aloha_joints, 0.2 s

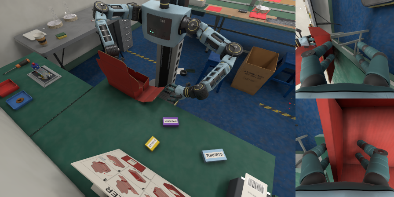R joints 107 21 -121 89 -75 71 151, 494 -104 821, 0 -9 -100, 3 100 -9, 57, tips 19 -37 131, 19 37 131, -19 36 131, -19 -37 131. L joints 39 78 -56 94 -43 69 85, 422 275 824, 0 -82 -58, 0 58 -82, 58, tips 19 37 131, 19 -37 131, -19 -36 131, -19 37 131. Torso joints 602. Base. Camera 968 498 1489, -51 -36 -78, -56 83 -1
[0.681, 1.362, -0.981, 1.638, -0.752, 1.209, 1.484, 0.52, 0.019, 0.037, 0.131, 0.019, -0.037, 0.131, -0.019, -0.036, 0.131, -0.019, 0.037, 0.131, 1.866, 0.375, -2.118, 1.545, -1.301, 1.234, 2.639, 0.51, 0.019, -0.037, 0.131, 0.019, 0.037, 0.131, -0.019, 0.036, 0.131, -0.019, -0.037, 0.131, 0.602, 0.000, 0.000, 0.000]

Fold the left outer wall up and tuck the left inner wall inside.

[0.950, 1.215, -0.996, 1.647, -1.029, 1.448, 1.708, 0.52, 0.019, 0.037, 0.131, 0.019, -0.037, 0.131, -0.019, -0.038, 0.131, -0.019, 0.037, 0.131, 1.854, 0.353, -2.133, 1.532, -1.315, 1.233, 2.653, 0.56, 0.019, -0.037, 0.131, 0.019, 0.041, 0.132, -0.019, 0.042, 0.131, -0.019, -0.037, 0.131, 0.602, 0.000, 0.000, 0.000]
